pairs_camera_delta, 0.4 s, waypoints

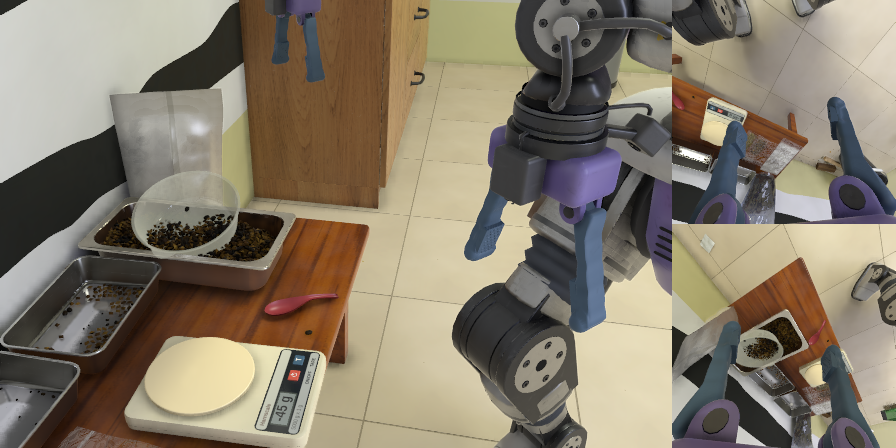R -63 -258 1042, 1 86 51, 54 42 -73, 100. L 159 43 527, 1 86 51, 54 42 -73, 100. Camera 636, -1 -86 -51

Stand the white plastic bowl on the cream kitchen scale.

R: position x=+0 y=+0 z=+0 | L: position x=+0 y=+64 z=+38
